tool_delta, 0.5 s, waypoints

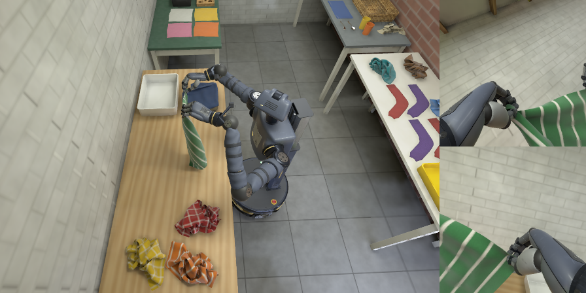R -195 956 967, -56 71 -42, -82 -55 17, 0, tips 16 44 122, 20 56 126, 4 54 125, -13 49 121, -28 51 109. L -155 842 714, -71 64 30, 59 77 -25, 0, tips 14 -47 121, 22 -57 125, 4 -59 124, -13 -54 122, -28 -57 109. Base. Camera 1423, -1 85 53, 100 1 0

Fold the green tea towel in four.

R519504441484482480500t502520490i499484494m500493496r500500500l500500500 L492526483503492493500t502490495i499509496m500502499r500500500l500499500 B500500500
